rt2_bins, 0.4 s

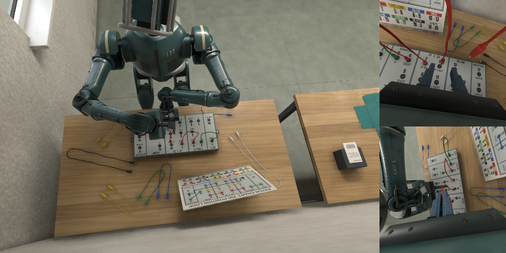R 457 14 350, -21 40 -89, 98 5 -21, 3. L 415 21 157, 64 0 -76, 0 -100 -1, 38. Base. Camera 782 43 1243, -33 8 -94, 11 99 4

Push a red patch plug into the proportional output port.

0 128 128 128 128 128 128 241 147 128 115 128 147 126 185 128 128 128
